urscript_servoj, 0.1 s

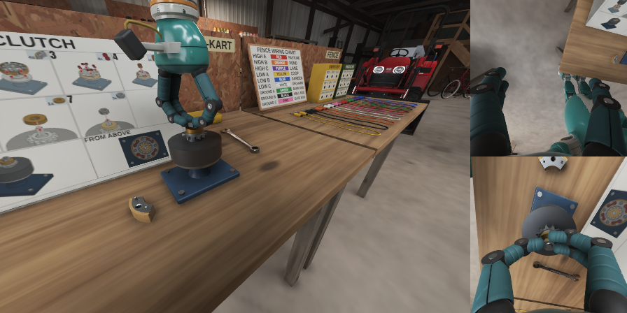R joints 85 69 -68 115 93 -88 51, 420 -208 117, 0 0 -100, 97 24 0, 8, tips 0 -15 129, 12 7 128, -12 14 131. L joints 131 80 -88 77 -64 115 -62, 445 355 426, 0 0 -100, 0 -100 0, 126, tips 0 75 145, 12 -74 147, -12 -74 147. Torso joints 474. Base. Head -46 30. Camera 171 -65 211, 60 -62 -50, -72 -70 0
servoj([1.4791, 1.1958, -1.1854, 2.0041, 1.6169, -1.5316, 0.8935]) # right
rq_move(239) # right
set_thumb([0.000, -0.015, 0.129]) # right
set_index([0.012, 0.007, 0.128]) # right
set_middle([-0.012, 0.014, 0.131]) # right
servoj([2.2867, 1.3893, -1.5312, 1.3367, -1.1215, 2.0040, -1.0746]) # left
rq_move(0) # left
set_thumb([0.000, 0.075, 0.145]) # left
set_index([0.012, -0.074, 0.147]) # left
set_middle([-0.012, -0.074, 0.147]) # left
set_torso([0.474])
set_base([0.000, 0.000, 0.0000])
set_head([-0.8007, 0.5187])

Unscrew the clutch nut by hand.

servoj([1.4911, 1.1988, -1.1947, 2.0144, 1.6216, -1.5350, 0.4239]) # right
rq_move(255) # right
set_thumb([0.000, -0.011, 0.127]) # right
set_middle([-0.012, 0.007, 0.128]) # right
servoj([2.2903, 1.3910, -1.5299, 1.3364, -1.1220, 2.0062, -1.0747]) # left
